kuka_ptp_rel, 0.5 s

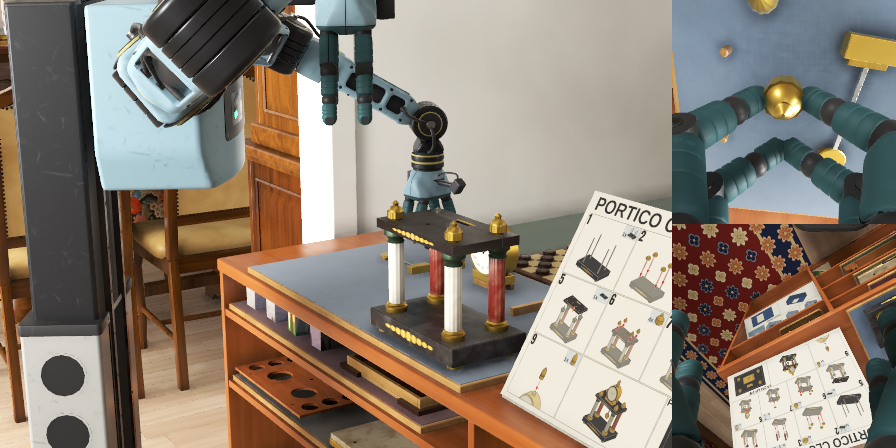R joints 128 73 -85 136 129 -109 -19, 269 -230 424, 0 0 -100, 0 100 0, 112, tips 19 -66 131, 19 66 131, -19 66 131, -19 -66 131. L joints 71 78 -102 75 -85 59 -146, 408 549 55, 0 0 -100, -78 -63 0, 17, tips 19 16 129, 19 -17 130, -19 -5 126, -19 5 126. Torso joints 753. Base. Camera 276 -1463 603, -2 97 -25, 100 1 -2

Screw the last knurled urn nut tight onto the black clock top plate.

R: PTP_REL {A1 -0.06, A2 -0.13, A3 -0.06, A4 -0.12, A5 -0.09, A6 0.03, A7 -0.03}
L: PTP_REL {A1 4.72, A2 6.62, A3 5.08, A4 20.06, A5 -6.68, A6 9.88, A7 48.99}
L: GRIP(2.1)
L: SET_thumb({thumb_x 0.0, thumb_y 3.0, thumb_z 2.1})
L: SET_index({index_x 0.0, index_y -3.7, index_z 3.1})
L: SET_middle({middle_x 0.0, middle_y -3.9, middle_z 2.9})
L: SET_ring({ring_x 0.0, ring_y 3.3, ring_z 2.9})
